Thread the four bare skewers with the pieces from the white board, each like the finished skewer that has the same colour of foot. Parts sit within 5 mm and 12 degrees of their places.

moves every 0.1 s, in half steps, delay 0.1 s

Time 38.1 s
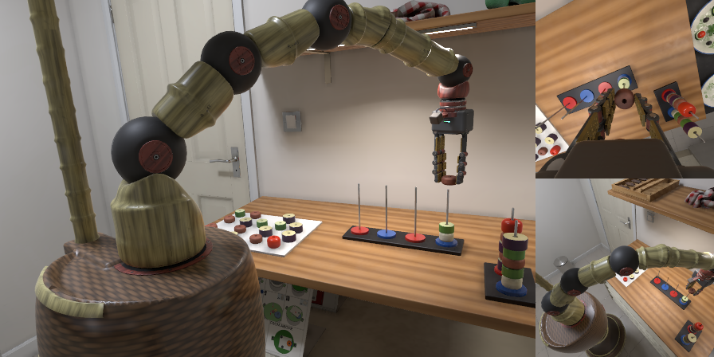C513 R621565508499600500565501424040e531465459

hold
hold
hold
R494496500
R492496500
hold
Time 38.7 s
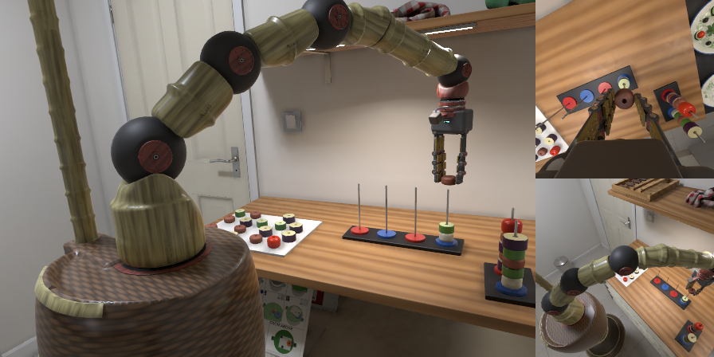C513 R621565508500600500565500424040e531465460

hold
R496496500
hold
R496502500
R496512498
R496524498
R496532498
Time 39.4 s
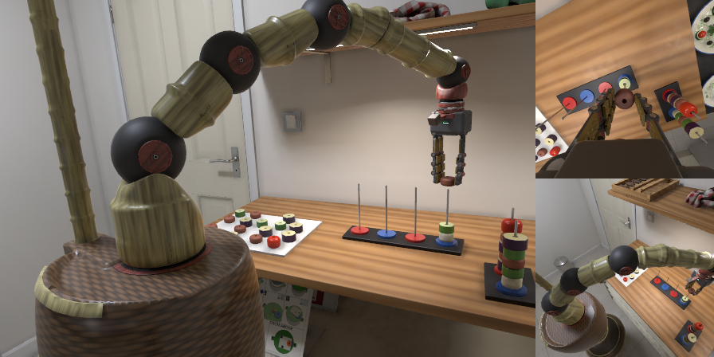C513 R620566508500600500565500424040e531465460

R496546498
R496568500
R496582500
R498584500
R498570500
